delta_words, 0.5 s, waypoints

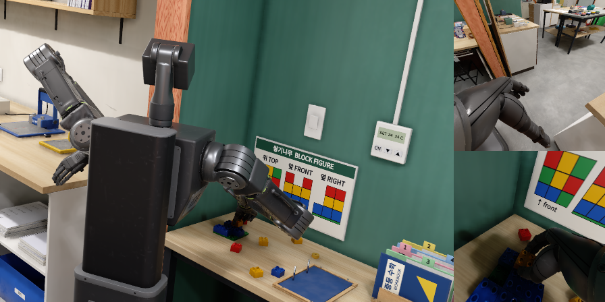R 135 747 1884, -31 92 23, 59 0 81, 26, tips 13 19 104, 19 58 105, 5 57 105, -9 35 47, -18 35 42. L -463 594 1744, -25 82 52, 71 -21 67, 81, tips 13 10 103, 18 -89 104, 3 -89 105, -11 -90 102, -24 -88 86. Base. Camera 790, 3 25 97, 99 -12 0

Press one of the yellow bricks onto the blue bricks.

R up 2 tipaway 0 open 7t500496500i500504501m500504500r500500500l500500500 L right 1 away 1 tipaway 0 B500500500
